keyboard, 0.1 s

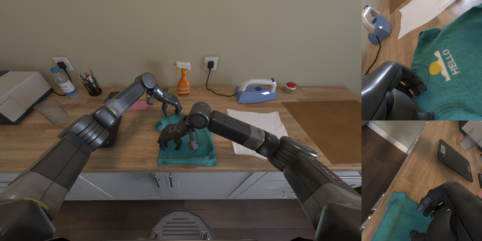R -41 514 302, 1 100 -1, -100 1 8, 33, tips 15 23 124, 21 70 125, 4 71 125, -13 72 122, -28 73 109. L -47 516 509, 1 100 -1, -99 0 -13, 34, tips 15 -22 124, 21 -71 126, 4 -71 125, -13 -71 122, -27 -73 110. Base. Head 0 48. Camera 1480, 0 74 67, 100 0 0

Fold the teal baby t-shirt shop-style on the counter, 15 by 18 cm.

R> a1 f6 q1 x1 L> f7 w1
